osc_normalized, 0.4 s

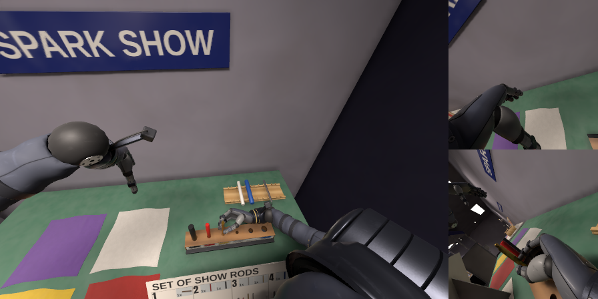R 352 -176 897, -29 96 -1, 96 29 5, 7, tips 15 37 125, 21 59 123, 4 58 121, -12 69 122, -28 71 110. L 518 48 1204, 0 0 -100, -100 0 0, 96, tips 15 12 123, 21 -106 124, 4 -106 125, -13 -107 122, -28 -104 102. Base. Head -30 40. Camera 124 -43 1551, 66 -39 -64, -50 -86 0

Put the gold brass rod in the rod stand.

[0.000, 0.000, -0.003, 0.000, 0.000, 0.000, 0.75, -0.003, -0.113, 0.034, 0.001, 0.055, 0.012, -0.005, 0.055, 0.018, 0.000, 0.018, 0.000, 0.000, 0.018, 0.000, 0.000, 0.000, 0.000, 0.000, 0.000, 0.000, -1.00, 0.000, 0.000, 0.000, 0.000, 0.000, 0.000, 0.000, 0.000, 0.000, 0.000, 0.000, 0.000, 0.000, 0.000, 0.000, 0.000, 0.000, 0.000, 0.000, 0.000]
